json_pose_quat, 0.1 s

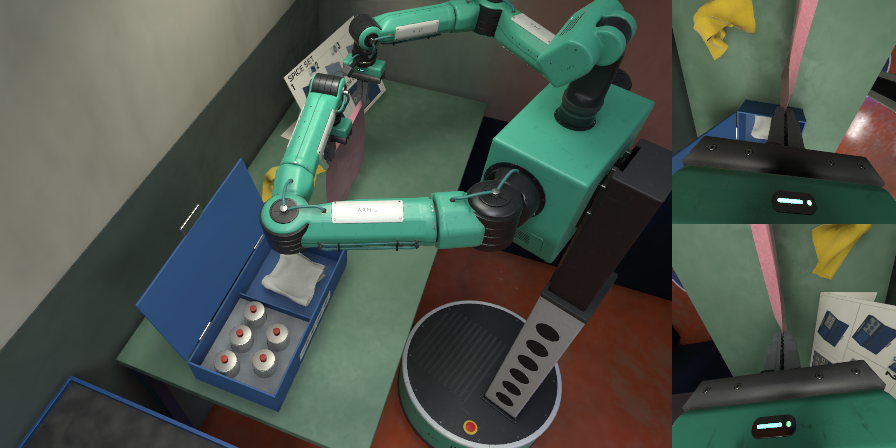R 642 -50 1142, 0 0 -100, 94 34 -1, 2. L 553 197 1142, -1 1 -100, -94 -34 0, 2. Base. Camera -140 946 2135, 42 -46 -78, -75 -66 -1
{"right": {"position": [0.642, -0.050, 1.142], "rotation": [0.001, -0.576, -0.817, 0.003], "gripper": 0.002}, "left": {"position": [0.553, 0.197, 1.142], "rotation": [0.001, -0.819, 0.574, 0.004], "gripper": 0.002}, "base": [0.000, 0.000, 0.000]}

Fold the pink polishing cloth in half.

{"right": {"position": [0.637, -0.052, 1.133], "rotation": [0.001, -0.576, -0.818, 0.002], "gripper": 0.000}, "left": {"position": [0.549, 0.196, 1.133], "gripper": 0.000}}
